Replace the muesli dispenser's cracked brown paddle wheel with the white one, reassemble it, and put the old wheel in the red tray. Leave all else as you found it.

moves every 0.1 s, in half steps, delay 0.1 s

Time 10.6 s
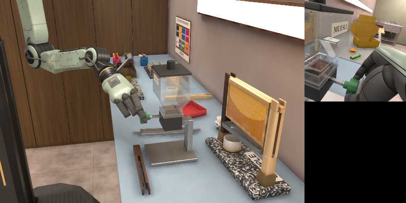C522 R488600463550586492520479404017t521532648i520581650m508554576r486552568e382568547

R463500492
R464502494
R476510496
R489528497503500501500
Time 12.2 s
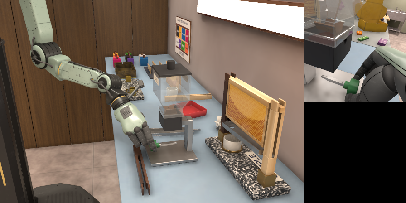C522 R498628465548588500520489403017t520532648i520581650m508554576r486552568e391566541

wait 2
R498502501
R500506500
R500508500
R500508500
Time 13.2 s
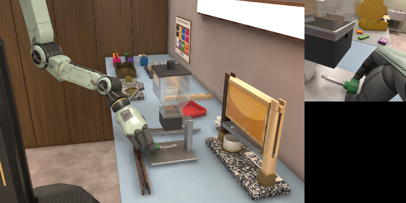C522 R498630465548588500520489403017t520532648i520581650m508554576r486552568e392566541

Rt501518495i503482495
R500502500t500507499i501493499
Rt500499500i500501500
hold
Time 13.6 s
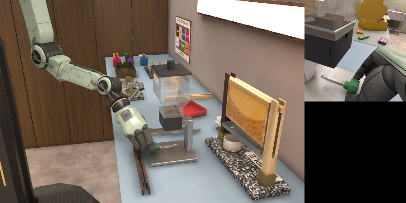C522 R498630465548588500520489403019t520530649i520583650m508554576r486552568e392566541

hold
Rt500499500i500501500
Rt500498500i500502500
R497492499t500496500i499504500
R492472498
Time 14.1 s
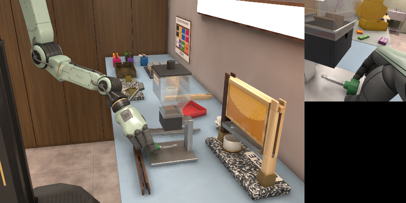C522 R498630465548588500520489403022t520528649i520585650m508554576r486552568e391566541

R486446497501500497500t500497500i500501500m500499504r500498504
R484420496m500500507r500499506
R485404498500500496500m500500507r500499506
R487398498500498493500i500501500m500500507r501499506
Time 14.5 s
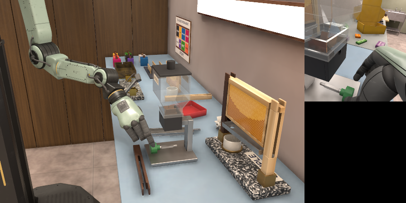C522 R495616465549587500520489403026t519525648i520587650m508553582r486551572e387567543

R490398499499498491500t500501500i500499500m500499507r501498506
R495396499499498491500i500499500m500499504
R496396498499498491500m500500502
R496396498498498489500
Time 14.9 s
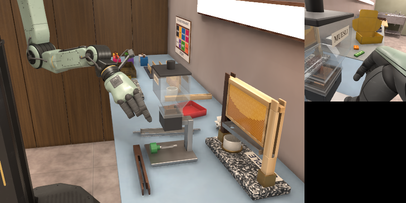C522 R494593464555584500520487403025t520526648i520587650m508552589r487549579e386567544

R500396500498498489500
R501396502499498491500m500500501
R503400501501498490500
R507404500501498490500
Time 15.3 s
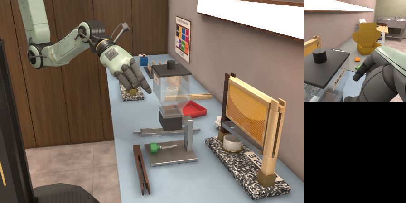C522 R493570464561579500520485403024t520526648i520587650m508552589r487549579e389567541

R517416501505500492500
R533440504512500497500
R545464505519500500500
R551484507520498502500
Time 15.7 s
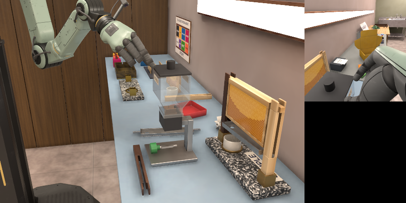C522 R499554465564576505520490402024t520526648i520587650m508552589r487549579e399564534

R544496506516498504500
R521500504508500502500
hold
R498500501
